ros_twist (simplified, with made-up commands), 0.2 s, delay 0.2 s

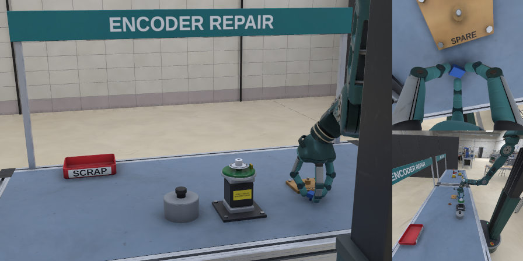R 487 -59 23, -1 -1 -100, -62 -78 1, 34, tips 0 -25 152, 22 13 153, -22 13 153. Base. Camera -553 331 476, 96 -8 -25, -8 -100 -1

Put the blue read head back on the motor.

twist: {linear: {x: 0.019, y: 0.022, z: -0.002}, angular: {x: -0.19, y: 0.13, z: -0.01}}
gripper: {position: 0.035}
thumb: {thumb_x: 0.000, thumb_y: 0.000, thumb_z: 0.000}
index: {index_x: 0.000, index_y: 0.000, index_z: 0.000}
middle: {middle_x: 0.000, middle_y: 0.000, middle_z: 0.000}
cmd_vel: {linear: {x: 0.000, y: 0.000}, angular: {z: 0.00}}
